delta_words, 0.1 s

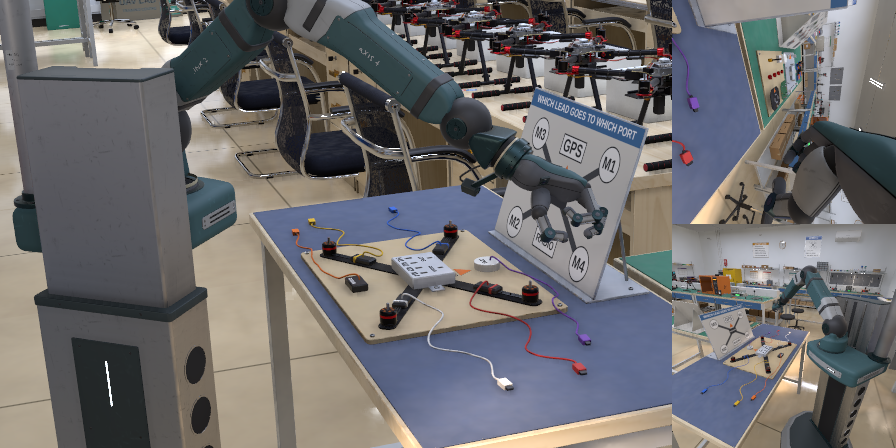R 315 507 1464, 18 72 -67, 97 -3 23, 13, tips 17 27 106, 18 66 108, 6 43 74. Base. Camera 705, -2 30 95, 100 6 0

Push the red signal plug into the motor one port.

R down 21 tipaway 0 open 1t500500500i500500500m500500501 B500500500
